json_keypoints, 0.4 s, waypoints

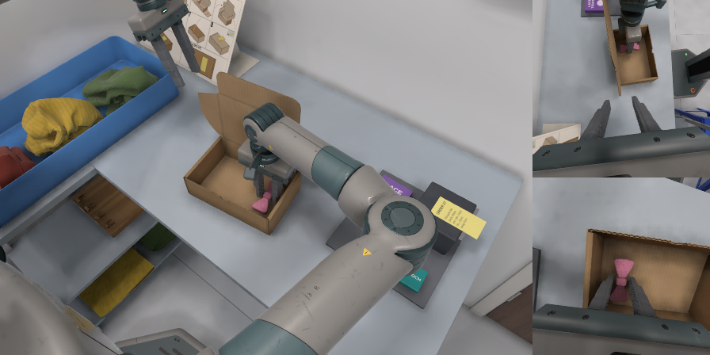R 600 -56 17, 0 0 -100, -3 100 0, 37. L 661 209 252, 0 -31 -95, -100 -3 1, 50. Base. Camera 157 -362 828, 49 34 -81, 54 -84 -3
{"right": {"points": [600.2, -55.5, 137.4, 601.1, -84.4, 17.4, 599.2, -27.3, 17.3]}, "left": {"points": [661.0, 246.0, 365.8, 625.6, 207.9, 252.1, 695.8, 210.3, 251.2]}, "base": [0.0, 0.0, 0.000]}

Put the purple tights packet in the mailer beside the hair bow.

{"right": {"points": [600.2, -55.2, 166.3, 601.0, -83.9, 46.3, 599.2, -27.0, 46.2]}, "left": {"points": [661.0, 245.9, 365.9, 625.6, 207.9, 252.1, 695.8, 210.2, 251.2]}}
